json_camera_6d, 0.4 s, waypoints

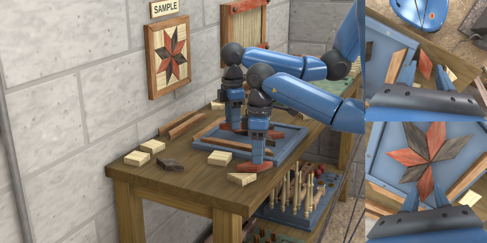R 161 5 1420, 4 93 36, 23 34 -91, 39. L 210 93 1226, 4 93 35, -27 35 -90, 49. Base. Camera 580, -4 -93 -36
{"right": {"position": [0.161, 0.005, 1.420], "rotation": [0.973, -0.120, 0.198, 0.228, 0.340, -0.912], "gripper": 0.039}, "left": {"position": [0.210, 0.093, 1.226], "rotation": [0.963, 0.058, -0.262, -0.266, 0.351, -0.898], "gripper": 0.049}, "base": [0.000, 0.000, 0.000]}

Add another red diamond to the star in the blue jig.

{"right": {"position": [0.161, 0.015, 1.423], "rotation": [0.973, -0.120, 0.198, 0.228, 0.340, -0.912], "gripper": 0.035}, "left": {"position": [0.211, 0.102, 1.229], "rotation": [0.963, 0.058, -0.262, -0.266, 0.352, -0.898], "gripper": 0.049}, "base": [0.000, 0.000, 0.000]}
